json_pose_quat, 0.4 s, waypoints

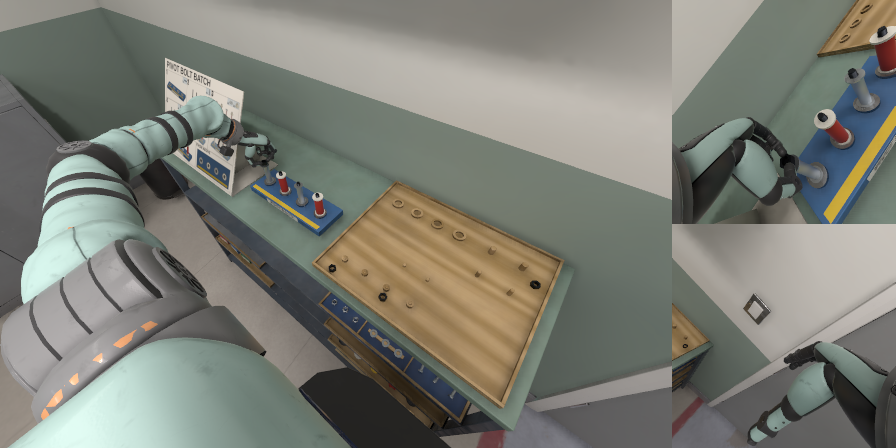R 405 -351 507, 0 0 -100, 100 0 0, 81, tips 13 -10 103, 18 89 104, 3 90 105. L 431 638 93, 0 0 -100, -98 21 0, 6, tips 15 -25 90, 15 -51 91, 5 -38 53. Base. Head 40 47. Camera 98 52 582, 45 44 -77, 64 -76 -6
{"right": {"position": [0.405, -0.351, 0.507], "rotation": [0.001, -0.707, -0.707, 0.001], "gripper": 0.081, "thumb": [0.013, -0.010, 0.103], "index": [0.018, 0.089, 0.104], "middle": [0.003, 0.090, 0.105]}, "left": {"position": [0.431, 0.638, 0.093], "rotation": [0.001, -0.629, 0.778, -0.002], "gripper": 0.006, "thumb": [0.015, -0.025, 0.090], "index": [0.015, -0.051, 0.091], "middle": [0.005, -0.038, 0.053]}, "base": [0.000, 0.000, 0.000], "head": [0.701, 0.819]}

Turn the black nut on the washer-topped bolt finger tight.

{"right": {"position": [0.405, -0.350, 0.507], "rotation": [0.002, -0.707, -0.707, 0.000]}, "left": {"position": [0.432, 0.638, 0.093], "rotation": [0.001, -0.629, 0.777, -0.002], "gripper": 0.010, "thumb": [0.015, -0.022, 0.091], "index": [0.015, -0.052, 0.092], "middle": [0.005, -0.037, 0.054]}}
